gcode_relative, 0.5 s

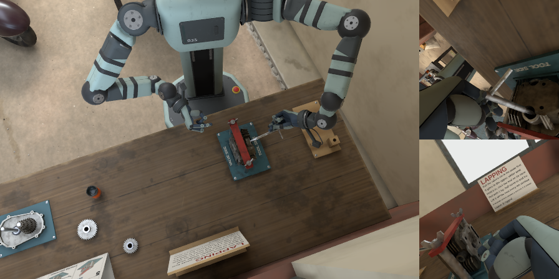R 378 -15 101, 28 95 -17, 96 -29 -1, 0, tips 17 37 67, 15 40 104, 5 37 62, -8 34 55. L 436 194 139, 19 -94 -28, 76 -4 64, 0, tips 13 -52 97, 18 -36 103, 4 -24 95, -9 -37 47. Base. Camera 834 -45 1335, -31 2 -95, 13 99 -2

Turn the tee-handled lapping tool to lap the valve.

T1 G91 G1 X0.0 Y-0.4 Z0.0
T2 G91 G1 X-5.4 Y4.8 Z-20.5 A31.4 B-53.3 C-35.7 S0.0
